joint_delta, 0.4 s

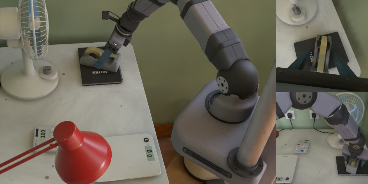R joints 25 63 79 44 26 -83, 624 -166 49, 41 15 -90, 34 -94 0, 85. Torso joints 830. Camera -145 872 1186, 35 -61 -71, -82 -57 8

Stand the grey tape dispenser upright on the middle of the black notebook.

R502359588437541570530
